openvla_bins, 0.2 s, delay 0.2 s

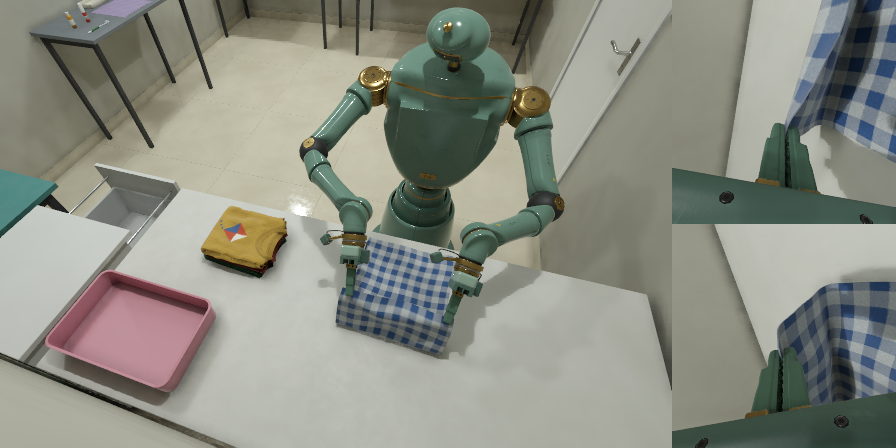R 37 179 923, -8 100 -5, 21 6 98, 2. L 282 236 867, -35 93 2, 21 6 97, 2. Base. Camera 964, -3 -62 -78

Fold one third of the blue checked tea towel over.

133 125 149 128 128 128 0 133 124 148 128 128 128 1 128 128 128
